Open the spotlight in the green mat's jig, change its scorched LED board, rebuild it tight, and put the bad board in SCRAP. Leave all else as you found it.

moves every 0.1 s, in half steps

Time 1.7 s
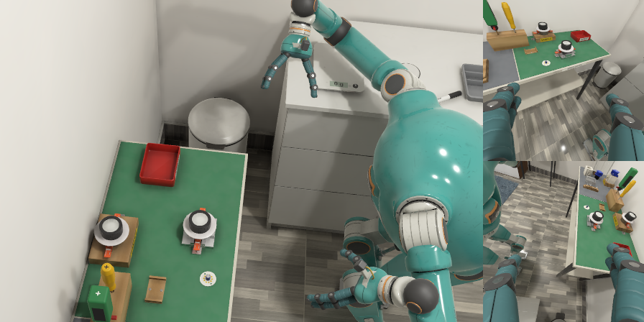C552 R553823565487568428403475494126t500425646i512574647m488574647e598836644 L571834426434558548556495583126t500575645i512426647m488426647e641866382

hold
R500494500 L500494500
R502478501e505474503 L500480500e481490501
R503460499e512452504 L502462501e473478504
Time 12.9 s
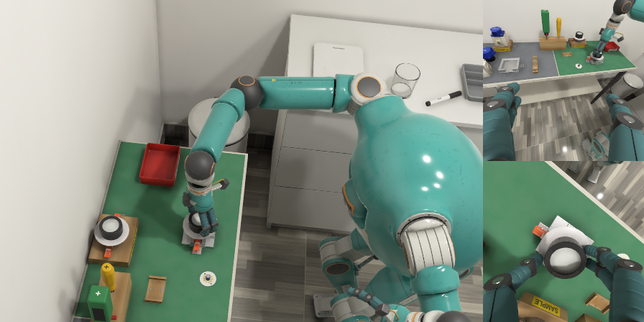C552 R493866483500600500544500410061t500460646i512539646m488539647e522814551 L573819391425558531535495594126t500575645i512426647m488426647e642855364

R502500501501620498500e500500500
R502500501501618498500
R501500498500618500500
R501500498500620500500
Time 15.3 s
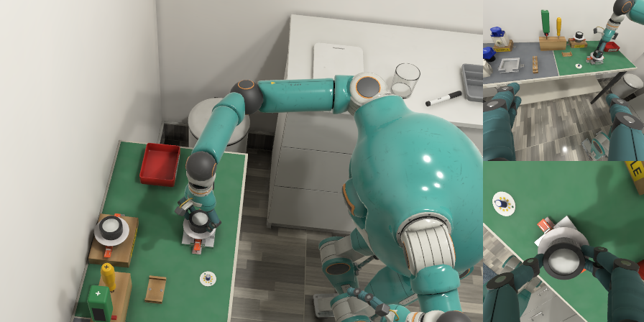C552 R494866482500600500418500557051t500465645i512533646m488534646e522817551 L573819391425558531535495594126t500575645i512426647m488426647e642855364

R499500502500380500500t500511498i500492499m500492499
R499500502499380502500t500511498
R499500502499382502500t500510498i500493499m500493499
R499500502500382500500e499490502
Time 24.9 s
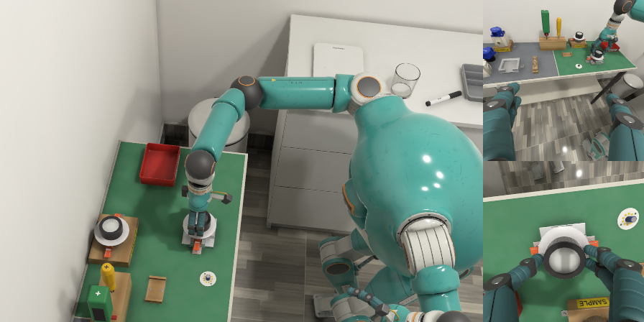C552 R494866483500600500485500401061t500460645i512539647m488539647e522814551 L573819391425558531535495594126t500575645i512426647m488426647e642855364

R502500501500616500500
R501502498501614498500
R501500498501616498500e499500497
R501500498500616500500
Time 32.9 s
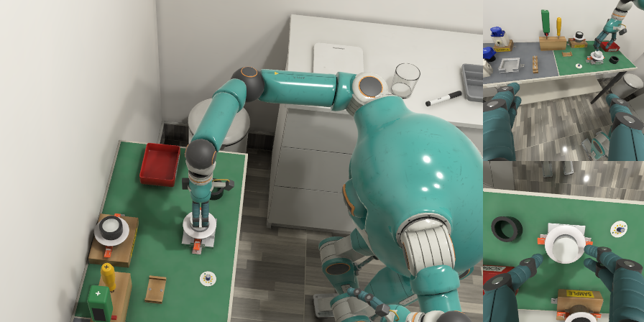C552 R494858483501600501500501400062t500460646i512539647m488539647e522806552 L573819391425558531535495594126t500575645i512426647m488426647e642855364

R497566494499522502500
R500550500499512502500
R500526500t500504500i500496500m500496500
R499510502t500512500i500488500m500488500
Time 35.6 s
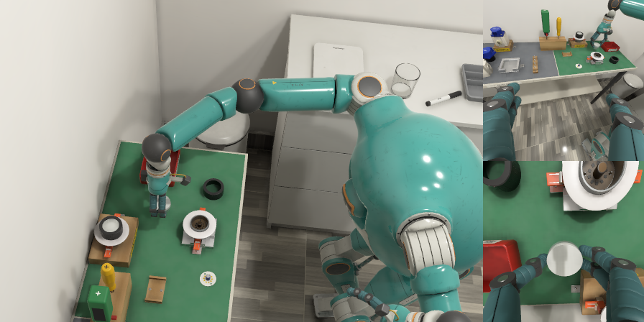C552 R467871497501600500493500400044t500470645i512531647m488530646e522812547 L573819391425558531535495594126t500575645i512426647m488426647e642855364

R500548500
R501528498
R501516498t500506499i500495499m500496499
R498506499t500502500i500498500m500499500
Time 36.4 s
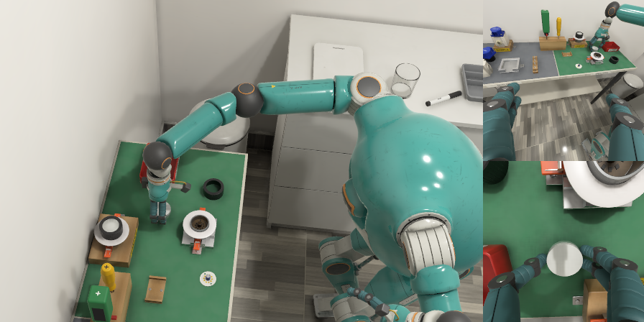C552 R467877497500600500493500400049t500467645i512534647m488533647e522816547 L573819391425558531535495594126t500575645i512426647m488426647e642855364

Rt500496500
Rt500497500i500502500
hold
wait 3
R500476500
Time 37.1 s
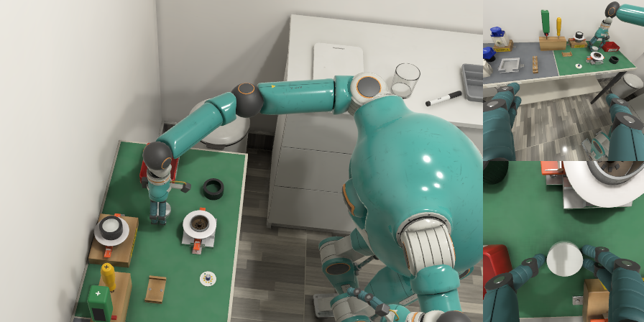C552 R467877497500600500493500400056t500463645i512536647m488536646e522816547 L573819391425558531535495594126t500575645i512426647m488426647e642855364

R503450499t500504500i500496500m500496500
R509428496t500505500i500495500m500495500
R522424489t500505500i500495500m500495500e500456509
R549442476t500505500i500495500m500495500
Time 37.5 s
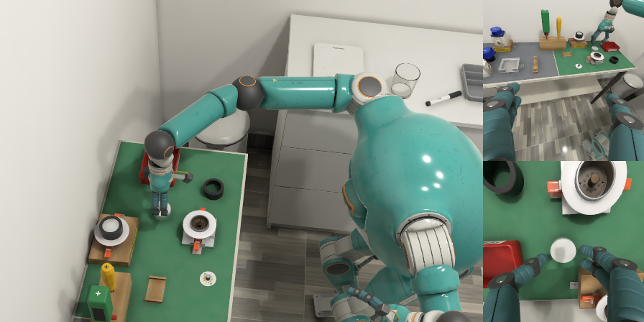C552 R469863496500600500492500400047t500467645i512532647m488532647e522809548 L573819391425558531535495594126t500575645i512426647m488426647e642855364

R576474463t500505500i500495500m500495500
R586494457t500505500i500495500m500495500
R584498456500500500500t500505500i500495500m500495500
R572500463t500505500i500495500m500495500
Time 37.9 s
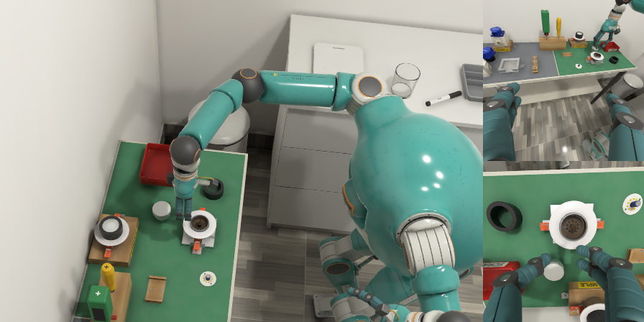C552 R486860487499600500492500400036t500473645i512526647m488526647e522808553 L573819391425558531535495594126t500575645i512426647m488426647e642855364

R555500473t500505500i500495500m500495500
R530500486t500505500i500495500m500495500
Rt500505500i500495500m500495500
Rt500505500i500495500m500495500
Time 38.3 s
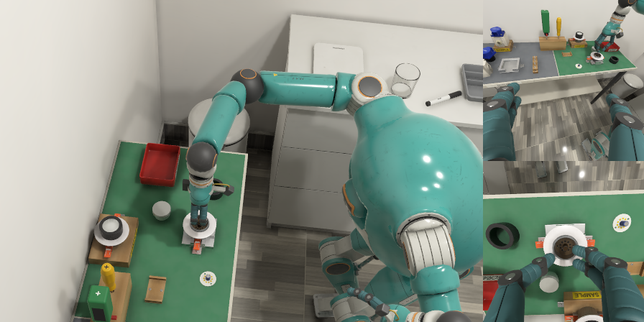C552 R494860484500600500492500400024t500479645i512520647m488521647e522809552 L573819391425558531535495594126t500575645i512426647m488426647e642855364

Rt500505500i500495500m500495500
Rt500505500i500495500m500495500
Rt500505500i500495500m500495500
Rt500505500i500495500m500495500
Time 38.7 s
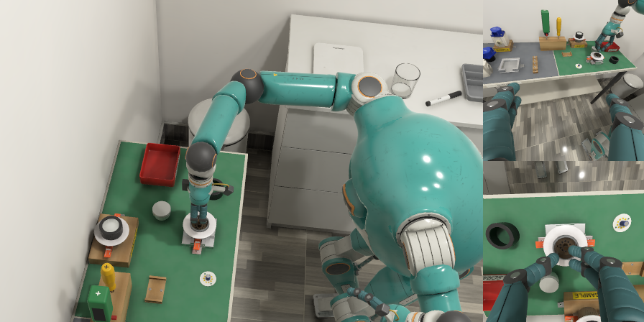C552 R494860484500600500492500400012t500485645i512515647m488515647e522809552 L573819391425558531535495594126t500575645i512426647m488426647e642855364

Rt500501500i500498500m500498500
Rt500503499i500497499m500497499
R500506500t500501500i500499500m500499500
R500518500t500503499i500497499m500498499e500502500
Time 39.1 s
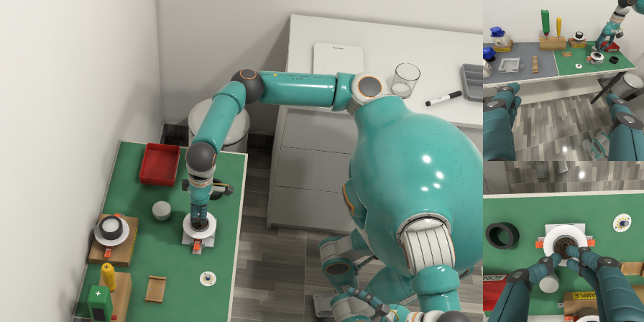C552 R494860484500600500493500400006t500489645i512511646m488512646e522809552 L573819391425558531535495594126t500575645i512426647m488426647e642855364

R500530500
R500534500t500500501i500499500m500499500
R500532500t500501500
R498520499i500499500m500499500
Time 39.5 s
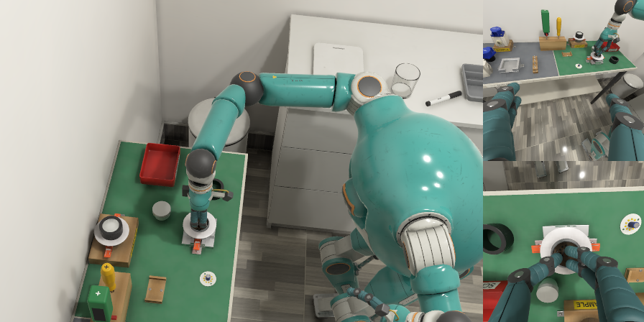C552 R494867484500600500493500400003t500490645i512510646m488511646e522812553 L573819391425558531535495594126t500575645i512426647m488426647e642855364

R500512500t500499500i500500501m500499500
R500512500
R500516500
R499520502m500500501
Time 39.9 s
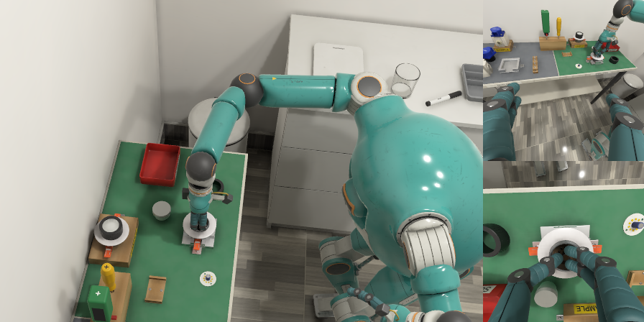C552 R494869483500600500493500400001t500491644i512509647m488509646e522813553 L573819391425558531535495594126t500575645i512426647m488426647e642855364

R499522502i500497500m500499501
Ri500496500m500497501
Rm500497501
Ri500499500m500501500
Rt500501500i500498499m500500499
hold
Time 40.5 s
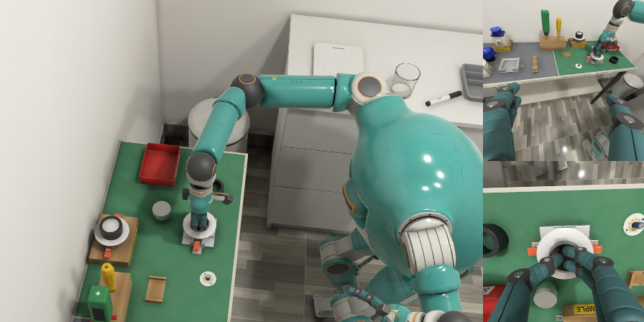C552 R494869483499600499493499400000t500491644i512506647m488507646e522814553 L573819391425558531535495594126t500575645i512426647m488426647e642855364

hold
R499510502
R499502502
R499496502
R499490502
R499484502
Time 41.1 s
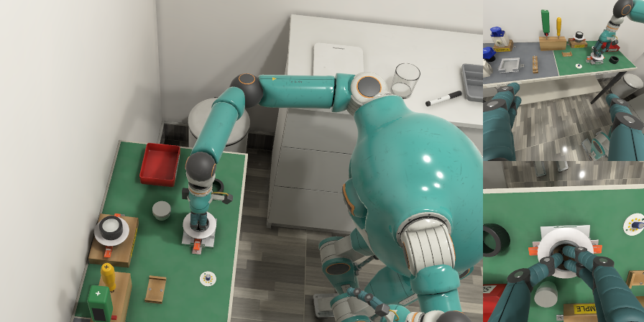C552 R494868484500600500493500400000t500490644i512507647m488508646e522813553 L573819391425558531535495594126t500575645i512426647m488426647e642855364

R500480500
R500476500
R500470500
R502466501
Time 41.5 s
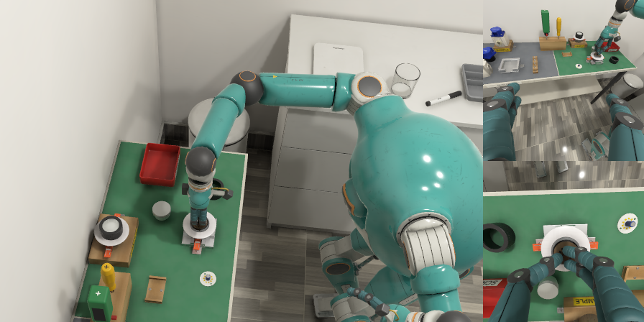C552 R494863484500600500493500400000t500490645i512507647m488508646e522810553 L573819391425558531535495594126t500575645i512426647m488426647e642855364

R500466500
R501474498
R501484498
R500492500
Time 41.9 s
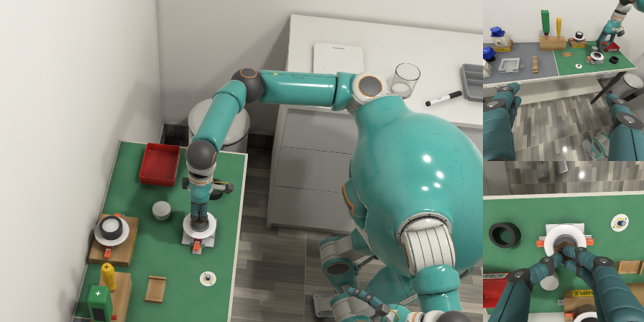C552 R494857484500600500492500400000t500490645i512507647m488508646e522808552 L573819391425558531535495594126t500575645i512426647m488426647e642855364

R500496500
hold
hold
hold
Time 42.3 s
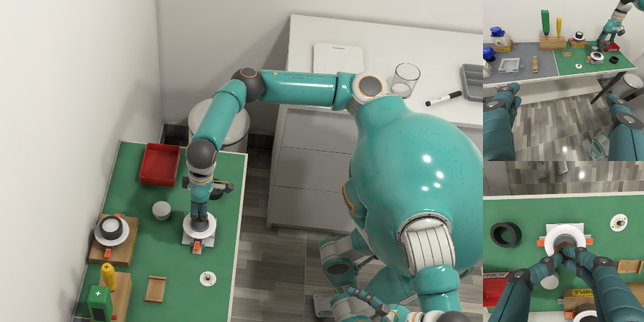C552 R494857484500600500492500400000t500490645i512507647m488508646e522807552 L573819391425558531535495594126t500575645i512426647m488426647e642855364

R490500519500496500500e501492516
R475500543500490500500
R464500564500484500500
R456502579500476500500
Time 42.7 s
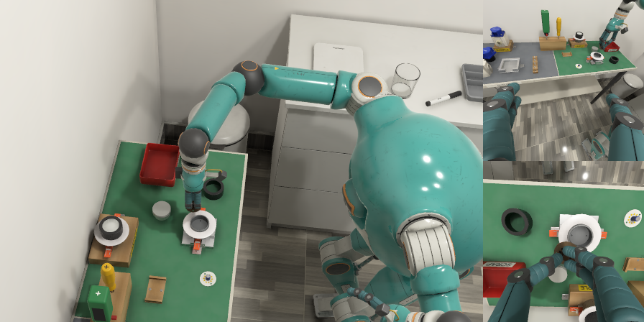C552 R488857494500600500502500400000t500490645i512507647m488508646e523807558 L573819391425558531535495594126t500575645i512426647m488426647e642855364

R452502586500470500500
R452500586500468500500
R451500585500466500500
R451500585501464503500e509494539
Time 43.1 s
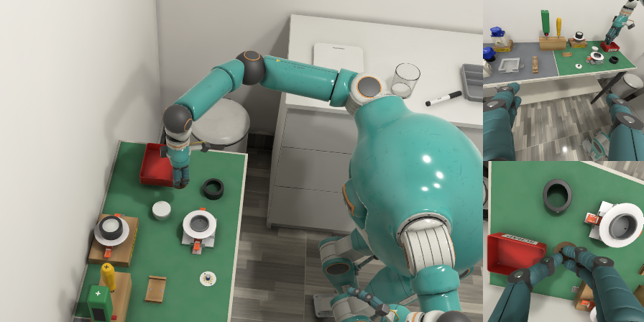C552 R477857513500600500526500404000t500490645i512507647m488508646e524807569 L573819391425558531535495594126t500575645i512426647m488426647e642855364

R452508586501464503500e510494537
R453514584500464500500
R454524582500468500500
R455530576501472503500
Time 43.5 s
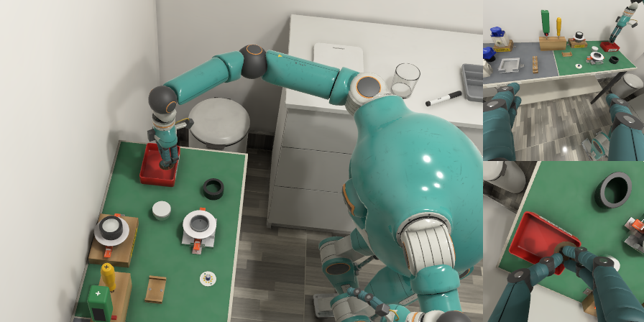C552 R467861531500600500549500413000t500490645i512507647m488508646e526808575 L573819391425558531535495594126t500575645i512426647m488426647e642855364

R464530564502480501500
R474522545500488500500
R485514524500494500500
hold
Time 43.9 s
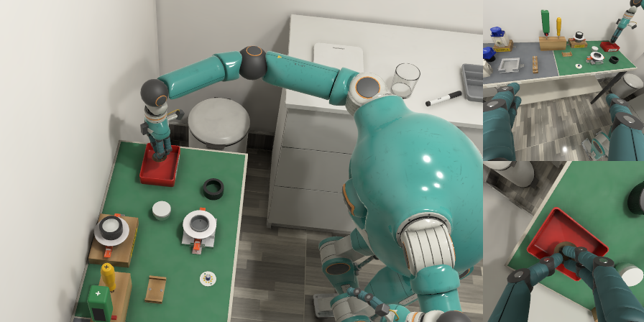C552 R462865539500600500556500417000t500490645i512507647m488508646e527810577 L573819391425558531535495594126t500575645i512426647m488426647e642855364

hold
hold
hold
R502518496
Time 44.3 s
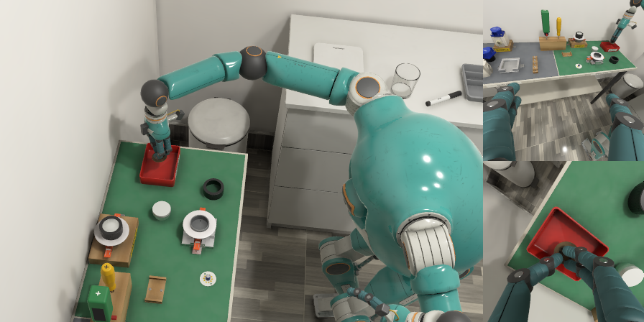C552 R462865539500600500556500417000t500490645i512507647m488508646e527810577 L573819391425558531535495594126t500575645i512426647m488426647e642855364

R504538493
R504550493
R502548496
R501532498
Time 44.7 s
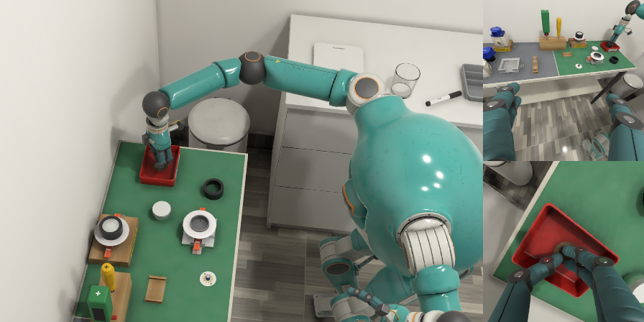C552 R463875538500600500556500417000t500490645i512507647m488508646e527815577 L573819391425558531535495594126t500575645i512426647m488426647e642855364

R500516500
R500508500t500499500i500500499m500501500
Rt500496501i500504500m500504501
R500506500t500494501i500507500m500506501
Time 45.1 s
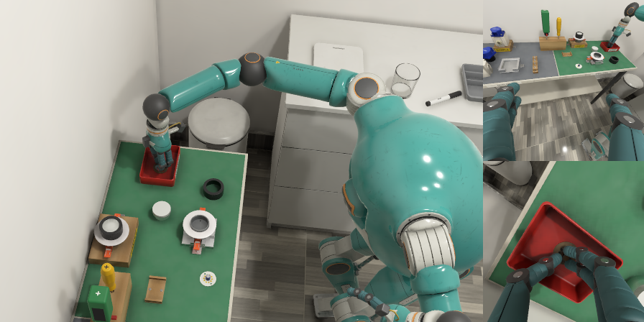C552 R463877538500600500556500417004t500488645i512509646m488510646e527816577 L573819391425558531535495594126t500575645i512426647m488426647e642855364

Ri500507500m500506501
R500504500i500507500m500505500
R500502500i500503500
Ri500501500m500501500
Ri500499500
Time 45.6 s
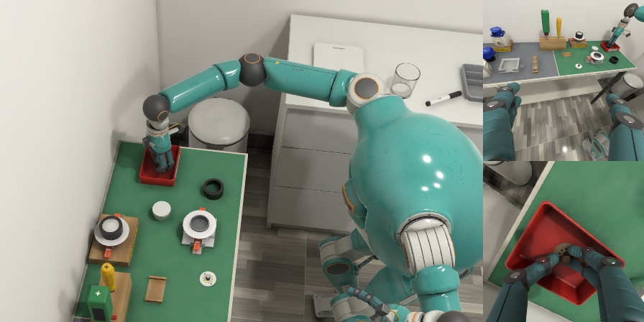C552 R463877538500600500556500417014t500484646i512515646m488515647e527817577 L573819391425558531535495594126t500575645i512426647m488426647e642855364

hold
hold
R502478501e502482505
R503452499
R506430485500496500500
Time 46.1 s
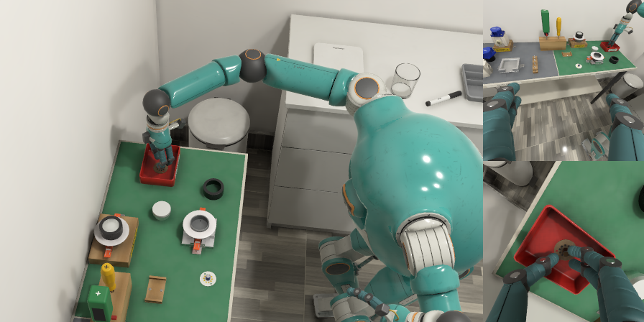C552 R463871538500600500557500418013t500484646i512514646m488515647e527813577 L573819391425558531535495594126t500575645i512426647m488426647e642855364

R513428466500494500500
R523448440500492500500
R532472418500490500500
R537488409500488500500
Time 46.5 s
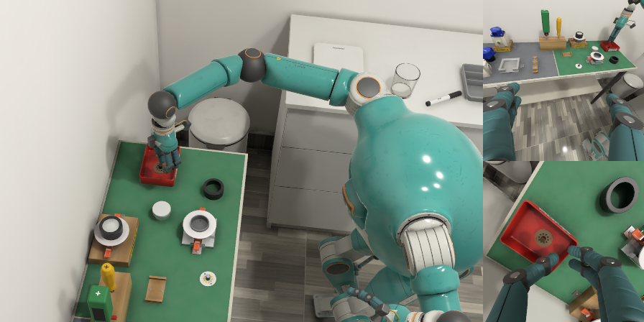C552 R469861523500600500562500421013t500484646i512514646m488515647e525809573 L573819391425558531535495594126t500575645i512426647m488426647e642855364

R537492404500486500500e489492456
R537498404500486500500
R538500407500486500500
R537504409500484500500
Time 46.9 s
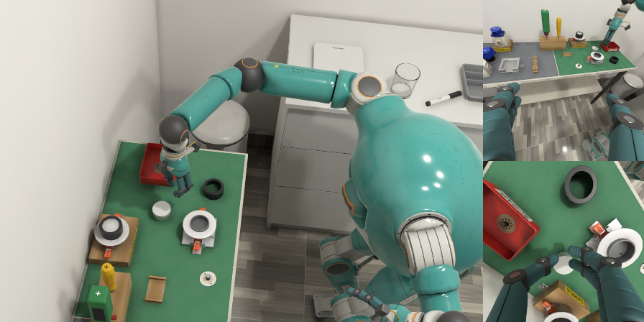C552 R477861503500600500570501429013t500484646i512514646m488515647e523808563 L573819391425558531535495594126t500575645i512426647m488426647e642855365

R535502408500484500500
R538504407498484499500
R538504407498484499500e498496436
R537506409500486500500
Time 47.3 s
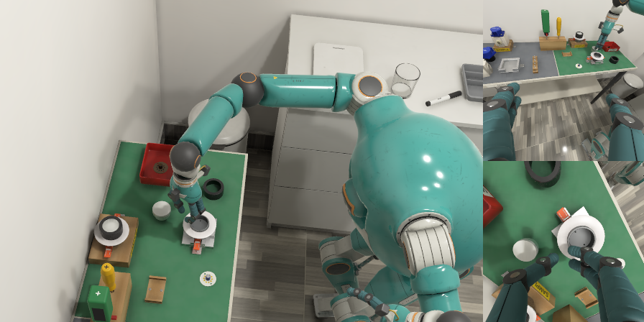C552 R485861482500600500578500438013t500484646i512514646m488515647e522809549 L573819391425558531535495594126t500575645i512426647m488426647e642855364

R536508406500486500500
R538512407500486500500
R538514407500486500500
R537518409500488500500
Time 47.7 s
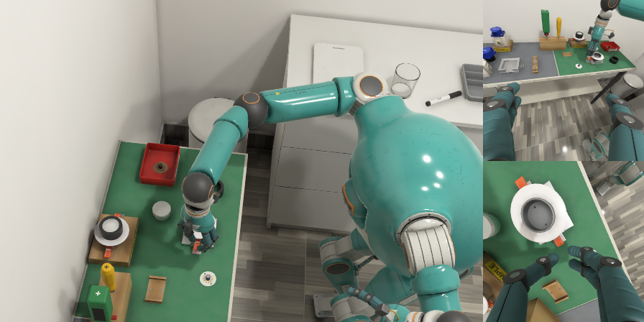C552 R494864462500600500584500446013t500484646i512514646m488515647e524810532 L573819391425558531535495594126t500575645i512426647m488426647e642855364

R534522414500490500500
R529520429500494500500
R523514444498496499500
R512508468
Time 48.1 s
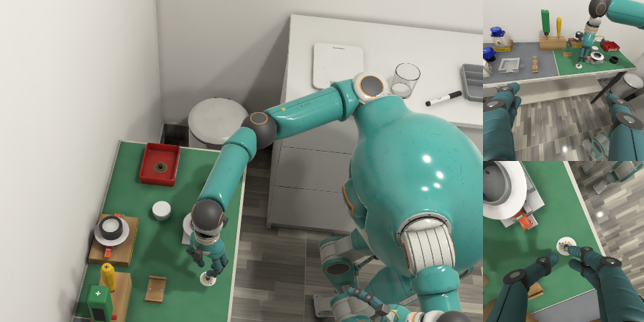C552 R499868448501600500587500450013t500484646i512514646m488515647e530812516 L573819391425558531535495594126t500575645i512426647m488426647e642855364

hold
hold
hold
hold
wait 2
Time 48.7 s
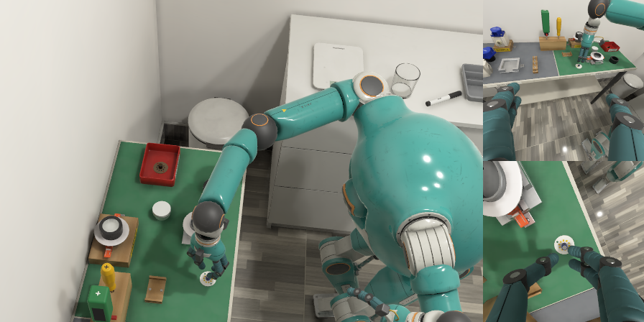C552 R499868447500600500587500450013t500484646i512514646m488515647e530812515 L573819391425558531535495594126t500575645i512426647m488426647e642855364

R499518502t500502499i500499499m500498499
R499536502t500504499i500498499m500497499
R499542502t500502500i500499500m500498500e499514502
R499536502499502502500t500502499i500499500m500498499
